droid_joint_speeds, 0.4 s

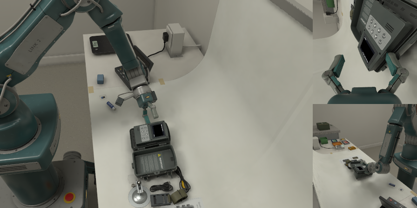R joints -22 43 116 -72 68 61, 471 -6 85, 22 -86 -46, -22 41 -88, 70. Base. Camera 348 -557 742, 16 69 -71, 98 -17 6

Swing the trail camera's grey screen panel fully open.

[-0.03, 0.02, 0.01, 0.03, 0.14, 0.61, 0.00, 0.000, 0.000, 0.000]
